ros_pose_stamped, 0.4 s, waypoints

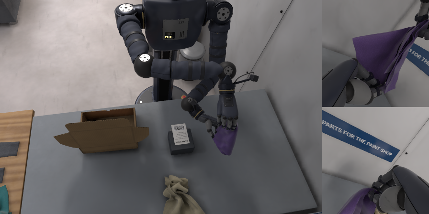R 636 143 351, 31 12 -94, 93 -22 28, 0, tips 20 48 121, 21 60 127, 4 49 124, -12 47 122, -28 49 109. L 633 123 194, 98 -3 -19, -6 -99 -13, 0, tips 15 -43 124, 21 -50 126, 6 -46 125, -13 -47 122, -28 -49 109. Base. Camera 986 -212 1196, -49 9 -87, 14 99 3
right_pose: {position: {x: 0.6356, y: 0.1432, z: 0.3510}, orientation: {x: 0.765, y: 0.620, z: 0.163, w: 0.053}}
right_gripper: {position: 0.0000}
right_thumb: {thumb_x: 0.0203, thumb_y: 0.0477, thumb_z: 0.1214}
right_index: {index_x: 0.0214, index_y: 0.0603, index_z: 0.1272}
right_middle: {middle_x: 0.0042, middle_y: 0.0486, middle_z: 0.1237}
right_ring: {ring_x: -0.0120, ring_y: 0.0465, ring_z: 0.1216}
right_little: {little_x: -0.0277, little_y: 0.0486, little_z: 0.1089}
left_pose: {position: {x: 0.6326, y: 0.1229, z: 0.1943}, orientation: {x: -0.770, y: 0.064, z: -0.634, w: 0.034}}
left_gripper: {position: 0.0000}
left_thumb: {thumb_x: 0.0153, thumb_y: -0.0428, thumb_z: 0.1244}
left_index: {index_x: 0.0215, index_y: -0.0502, index_z: 0.1256}
left_middle: {middle_x: 0.0061, middle_y: -0.0456, middle_z: 0.1246}
left_ring: {ring_x: -0.0128, ring_y: -0.0465, ring_z: 0.1217}
left_little: {little_x: -0.0279, little_y: -0.0486, little_z: 0.1094}
base: {forward: 0.0000, left: 0.0000, turn_left: 0.000}

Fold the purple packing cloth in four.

right_pose: {position: {x: 0.6373, y: 0.1329, z: 0.3506}, orientation: {x: 0.743, y: 0.650, z: 0.152, w: 0.054}}
right_thumb: {thumb_x: 0.0190, thumb_y: 0.0699, thumb_z: 0.1090}
right_index: {index_x: 0.0194, index_y: 0.0344, index_z: 0.1160}
right_middle: {middle_x: 0.0044, middle_y: 0.0443, middle_z: 0.1208}
right_ring: {ring_x: -0.0121, ring_y: 0.0470, ring_z: 0.1216}
right_little: {little_x: -0.0276, little_y: 0.0486, little_z: 0.1089}
left_pose: {position: {x: 0.6340, y: 0.1301, z: 0.2005}, orientation: {x: -0.782, y: 0.102, z: -0.615, w: 0.029}}
left_thumb: {thumb_x: 0.0194, thumb_y: -0.0759, thumb_z: 0.1059}
left_index: {index_x: 0.0187, index_y: -0.0300, index_z: 0.1161}
left_middle: {middle_x: 0.0049, middle_y: -0.0371, middle_z: 0.1197}
left_ring: {ring_x: -0.0128, ring_y: -0.0464, ring_z: 0.1217}
